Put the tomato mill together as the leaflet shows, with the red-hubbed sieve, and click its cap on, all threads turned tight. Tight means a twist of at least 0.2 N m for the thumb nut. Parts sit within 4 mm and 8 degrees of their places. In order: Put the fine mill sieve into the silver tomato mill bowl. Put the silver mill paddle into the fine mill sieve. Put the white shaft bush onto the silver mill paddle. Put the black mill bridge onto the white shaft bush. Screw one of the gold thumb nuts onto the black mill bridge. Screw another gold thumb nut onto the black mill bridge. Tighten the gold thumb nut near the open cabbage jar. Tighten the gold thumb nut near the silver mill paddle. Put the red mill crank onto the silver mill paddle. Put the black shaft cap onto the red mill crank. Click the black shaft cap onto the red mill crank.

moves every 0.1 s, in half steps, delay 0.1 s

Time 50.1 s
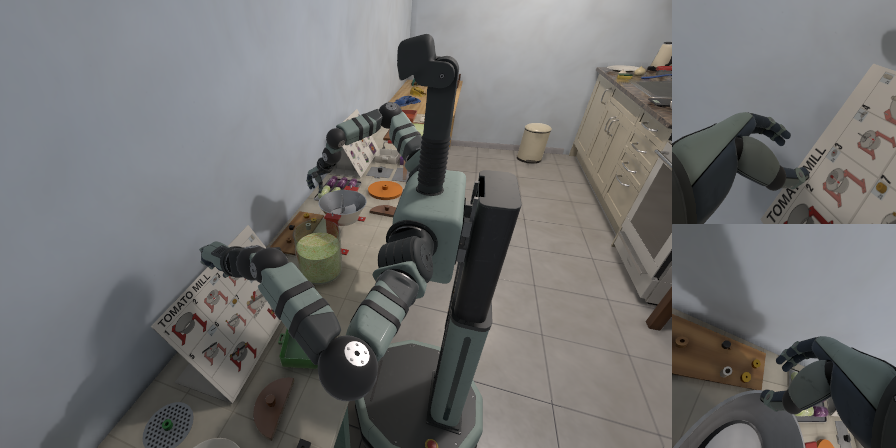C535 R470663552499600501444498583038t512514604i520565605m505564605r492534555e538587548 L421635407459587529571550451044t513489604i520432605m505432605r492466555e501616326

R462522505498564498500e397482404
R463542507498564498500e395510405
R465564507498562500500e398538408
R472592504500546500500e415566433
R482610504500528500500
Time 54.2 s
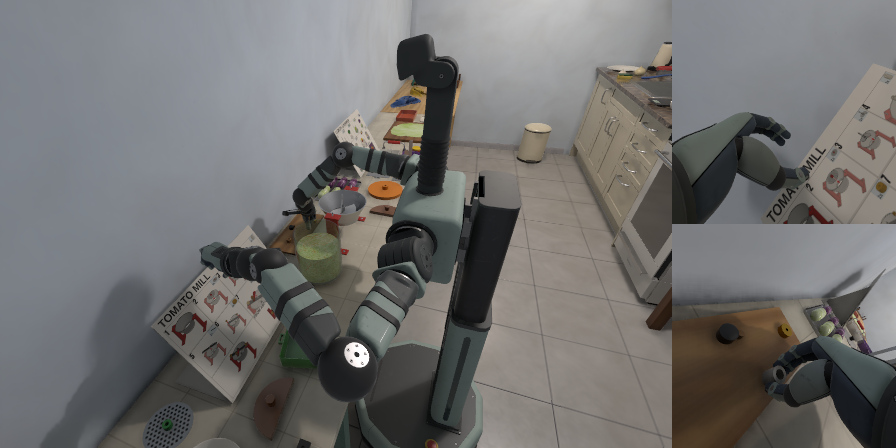C535 R460710555500600500508500600016t513525604i520554605m505552604r492534553e504615525 L421635406459587529571550451044t513489604i520432605m505432605r492466555e501616326

Rr500500498
Rt500509498i499494498r500500498
Rr500500498
hold
Rr500500498
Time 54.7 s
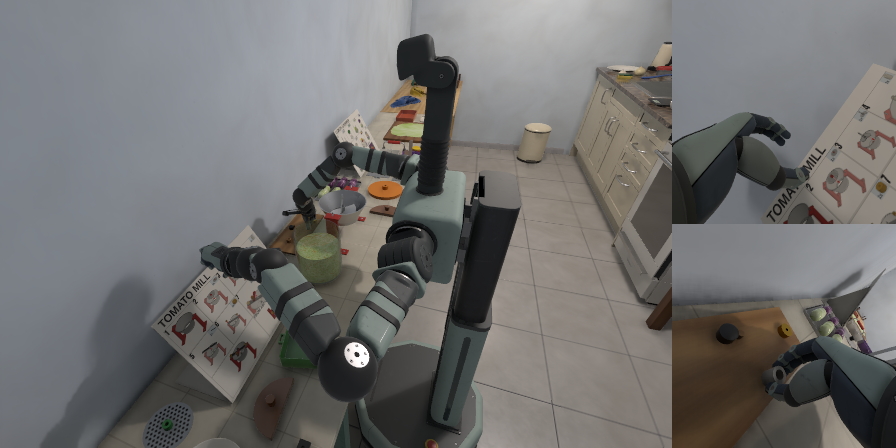C535 R460710555500600500508500600015t512525604i520553605m505551605r492534550e504615525 L421635406459587529571550451044t513489604i520432605m505432605r492466555e501616326

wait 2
Rt502510498r500501498
R505500503
hold
R502500502
Rt502509497r500501500
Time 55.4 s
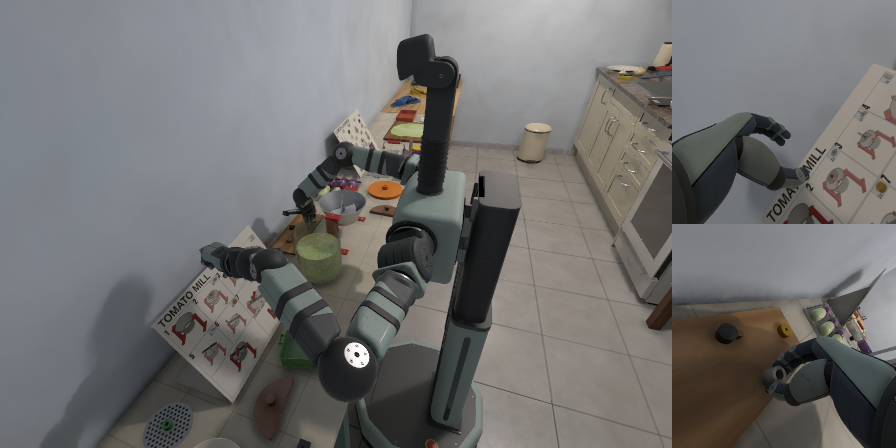C535 R460710556500600500508500600015t512525605i520554605m505551605r492535547e504615525 L421635406459587529571550451044t513489604i520432605m505432605r492466555e501616326

hold
R502492502
R504476501
R504454501
R504434499
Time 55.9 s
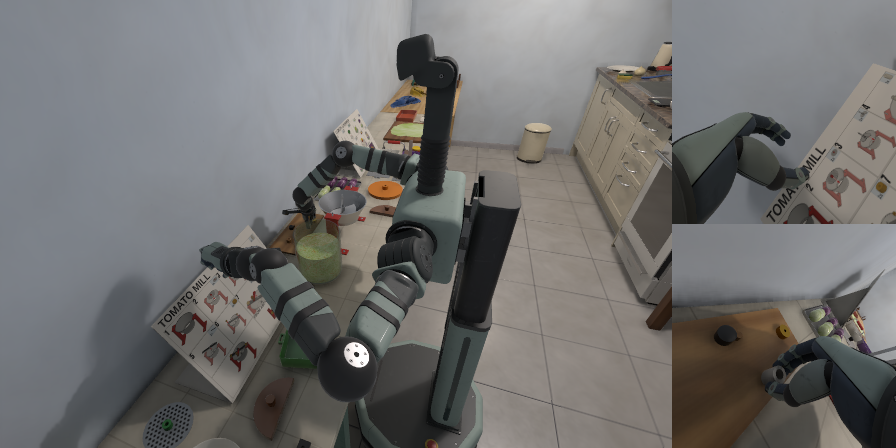C535 R460706556500600500508500600015t513525604i520554605m505551605r492536547e505611526 L421635407459587529571550451044t513489604i520432605m505432605r492466555e501616326

R502414500
R502400502
R508392498500502498500
R518392496500504498500e526428487
R533400493500510500500e530422478
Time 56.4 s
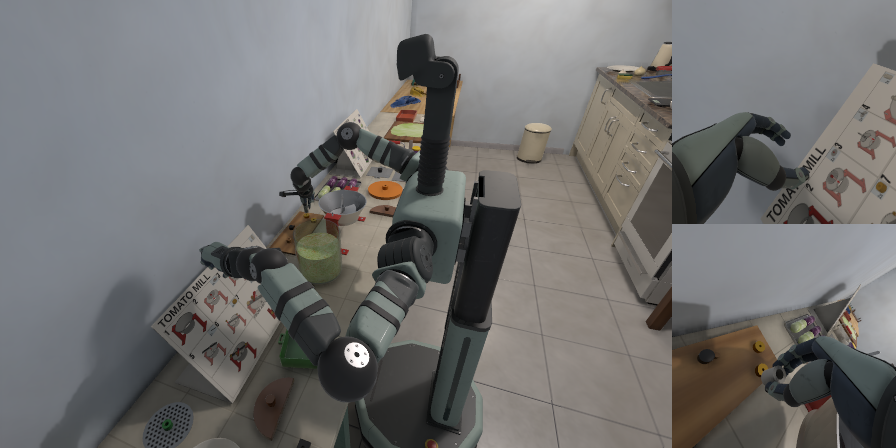C535 R461682555500600500509500600015t513525604i520554605m505551605r492536547e511592525 L421635407459587529571550451044t513489604i520432605m505432605r492466555e501616326

R551408490500520500500e536422475
R569422486500526500500e539428472
R584438483498532500500e541434471
R592452482498536500500e544440473
R594464481500536500500e541450480
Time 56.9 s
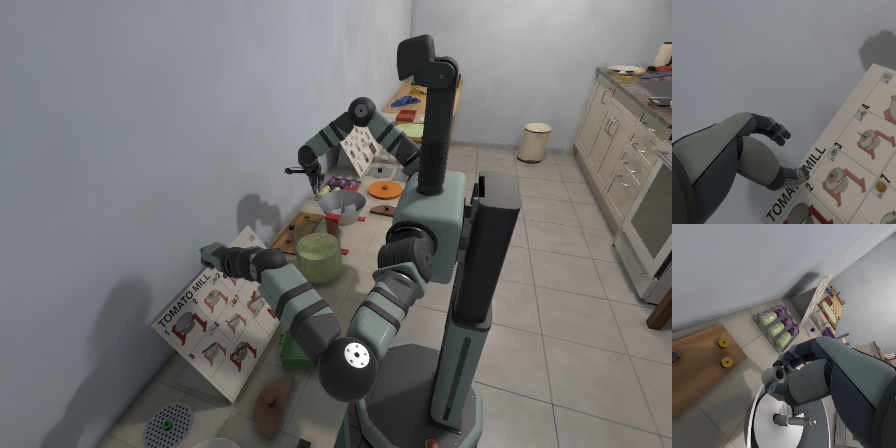C535 R480660551499600499534501594015t513525604i520554605m505551605r492536547e523572518 L421635406459587529571550451044t513489604i520432605m505432605r492466555e501616326

R591474484500536498500e540464494
R585482485500534498500e536470495
R565498487500524498500e523482493
R537518493500514500500e504498499
R514524499
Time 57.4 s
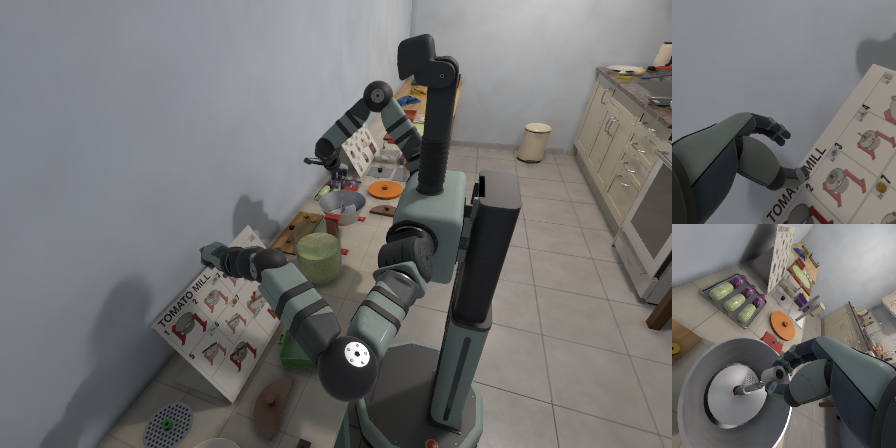C535 R498657547500600500555500583015t513525604i520554605m505551605r492536547e531565517 L421635407459587529571550451044t513489604i520432605m505432605r492466555e501616327

R504514501
R502504502498500498500
hold
R502498502500500500500
R504506501
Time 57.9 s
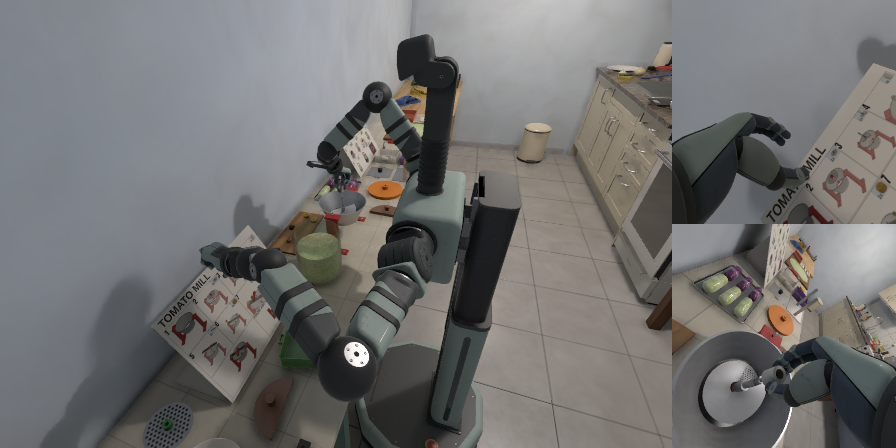C535 R498659547500600499557500582015t513525604i520554605m505551605r492536547e531566518 L421635406459587529571550451044t513489604i520432605m505432605r492466555e501616327

R506518501
R509524502
R507524503
R504522501
R504522499
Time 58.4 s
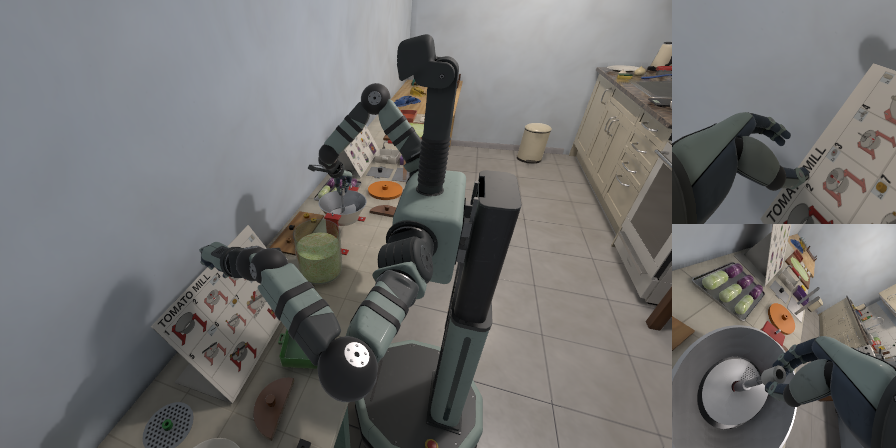C535 R499665547500600500557500582015t513525604i520554605m505551605r492536547e528569520 L421635407459587529571550451044t513489604i520432605m505432605r492466555e501616327

R502524500
R502526502
R504530501
R504532501
R504532501
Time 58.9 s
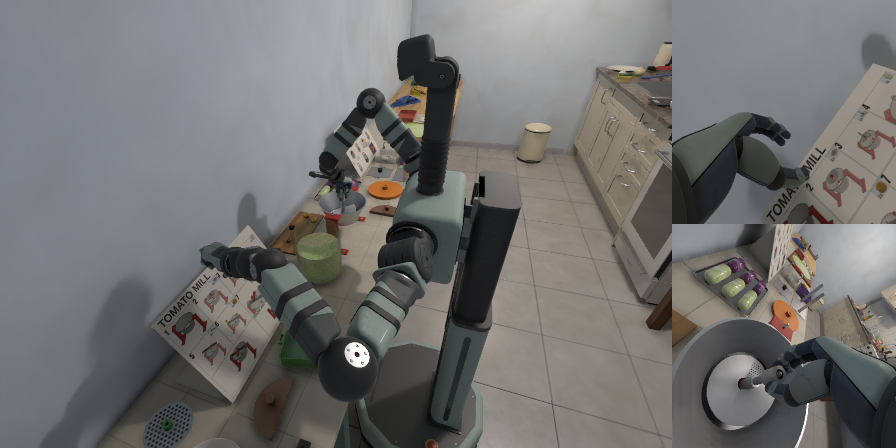C535 R500673547500600500557500582015t513525604i520554605m505551605r492536547e525573522 L421635407459587529571550451044t513489604i520432605m505432605r492466555e501616327

R504530501
R504522499
R504510499
hold
hold
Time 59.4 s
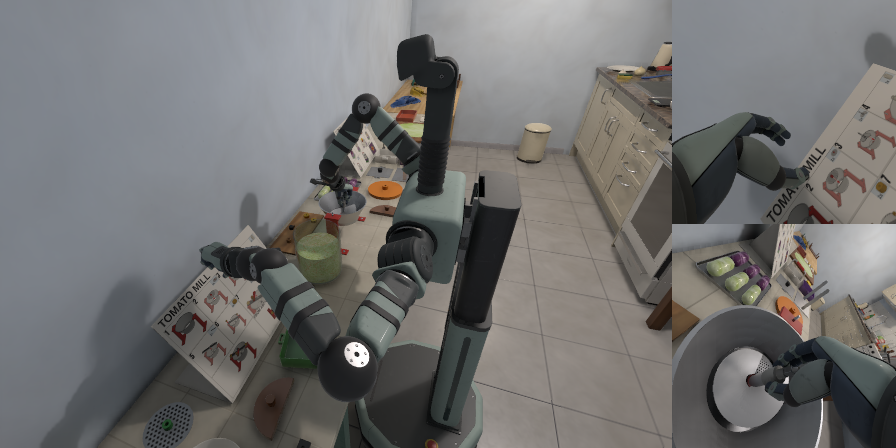C535 R500678547500600500556500583015t513525604i520554605m505551605r492536547e522575523 L421635407459587529571550451044t513489604i520432605m505432605r492466555e501616327

hold
Rt500505499i500497500m500499500
Rt500501500i500499500m500499500
Rt500499500i500501500m500501500
Rt500499500
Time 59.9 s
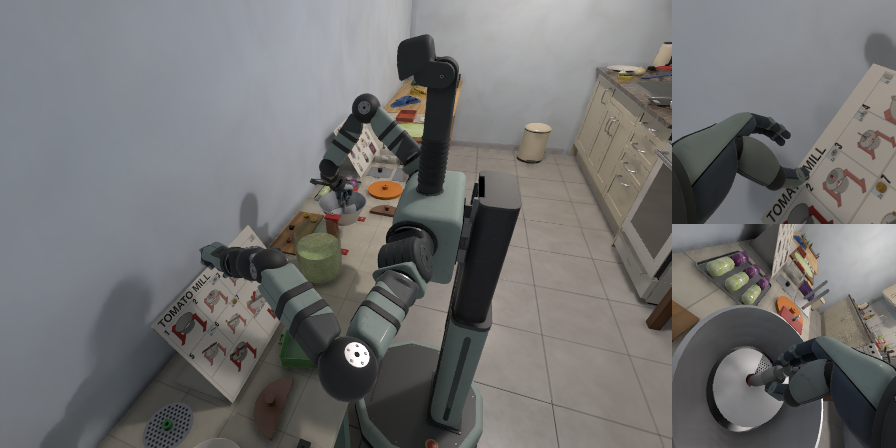C535 R500677547500600500557500583017t513524604i521555606m505552605r492536547e522575523 L421635406459587529571550451044t513489604i520432605m505432605r492466555e501616327

R502500502t500499500i500501500m500501500
Rt500499500i500501500m500502500
Rt500495500i500505500m500505500
Rm500507500r500499504
Rm500506500
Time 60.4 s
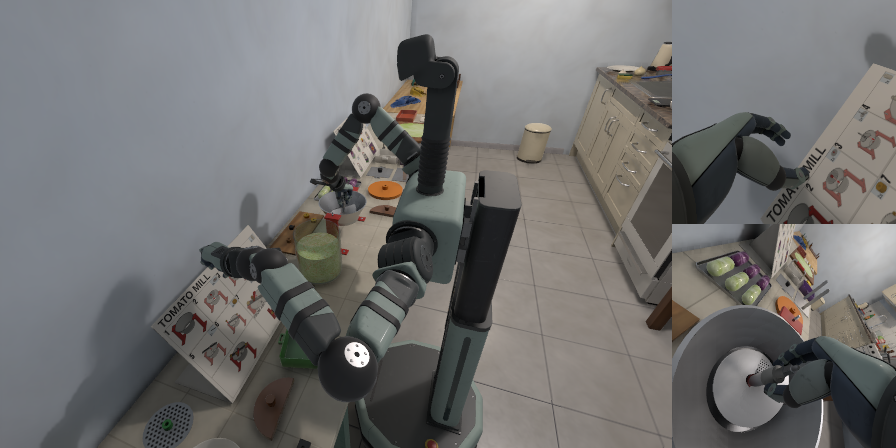C535 R500678547500600500556500583025t513520604i520559606m505556605r492535548e522575523 L421635406459587529571550451044t513489604i520432605m505432605r492466555e501616327

Rr500499505
Rr500499504
Rr500499504
hold
hold
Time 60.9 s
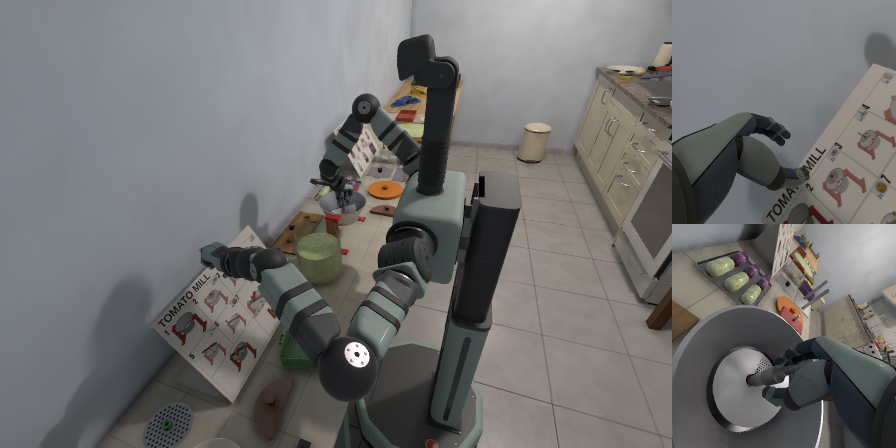C535 R500678547500600500556500583029t513518604i520560606m506560605r492534555e522575523 L421635406459587529571550451044t513489604i520432605m505432605r492466555e501616327

R502482502 L511510484500498498500t500501500m500499500
R502462502 L521524463497496496500
R502440500500498500500 L531536441497496496500
R500428498502492500500 L537546427497494495500
R490436500507470496500 L539554419495494493500e558582486
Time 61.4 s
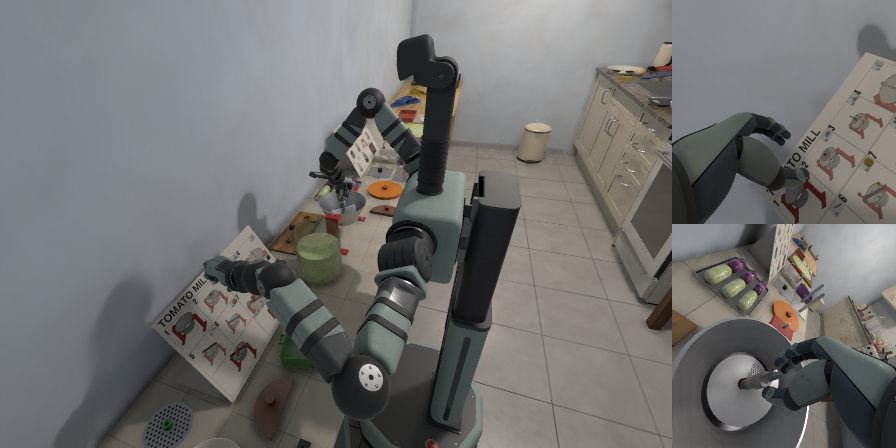C535 R499666547500600500554500584029t513518604i520560606m506560605r492534555e528569519 L427642395461588526575547453045t513489604i520432605m505432605r492466555e509631323

R480454502511450496500 L540556416493494493500
R472466504513440495500 L540558415494494491500
R473468505516438497500 L540556416494492491500
R475468505516438499500 L540556416494492491500
R476466503516438501500e534480495 L542556416494494489500
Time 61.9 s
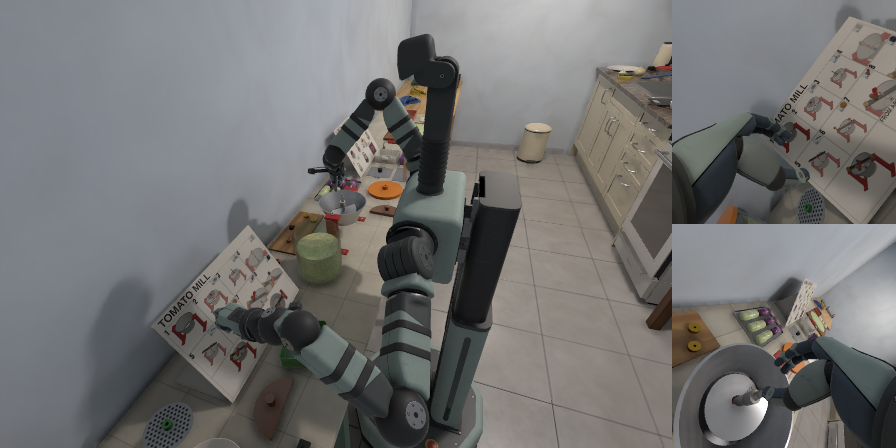C535 R492656548501599513504487599029t513518604i520560606m506560605r492534555e534561512 L437658372466592520580539455045t513490604i520432605m505432605r492466555e526649323

R476466503516438501500 L542556416494494489500
R476466505515440503500 L541556418494492489500e556514505
R475468505515440505500 L540556416491492487500e559500500
R476468505514438507500 L540554416491494487500e549492498
R477466507512438510500 L540556416493494487500e546478495
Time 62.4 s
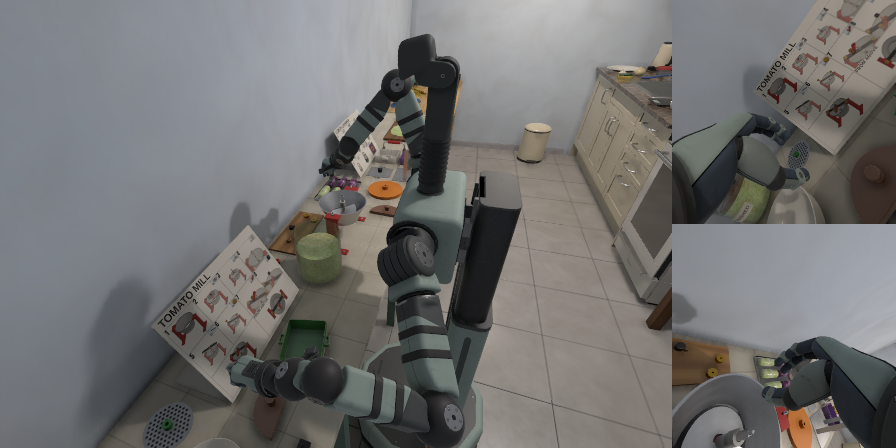C535 R484647549486596524451473583029t513518604i520560606m506560605r492534555e548557517 L448674348476596512587527458045t513490604i520432605m505432605r492466555e541653325

R479468506512440510500 L537552421493494485500e538474495
R483474505510450508500 L532542435493494487500
R487482505507462507500e567536578 L523532451494496491500
R487484505505468507500e568570605 L520530457496496491500
R489484504504468507500e569606623 L520528459496496491500
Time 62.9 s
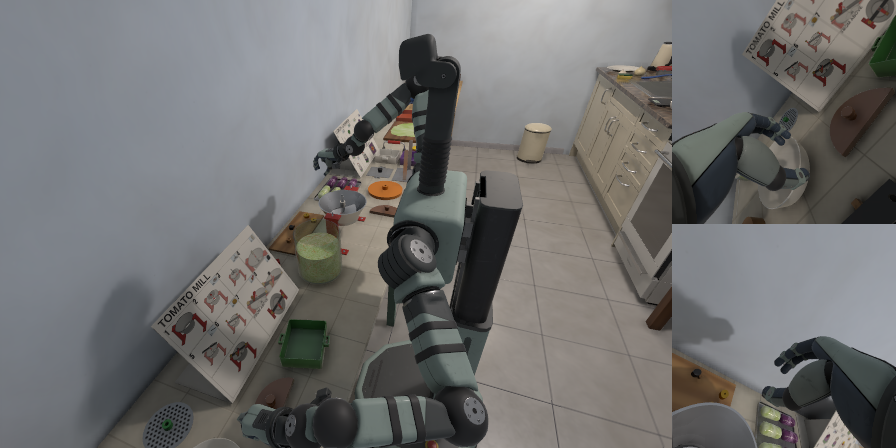C535 R479640550469593522424462553029t513518604i520560606m506560605r492534555e568566540 L456686331486599507591516461045t513490604i520432605m505432605r492466555e547649324

R489482506504464507500e569636619 L524530455494496491500
R487478509504460509500e562646596 L528536445494496489500
R485478509504458511500e550640567 L529540439495494487500
R485476505504456511500e535620544 L528542437495494487500
R486480503504460509500e520592527 L527544442493496487500
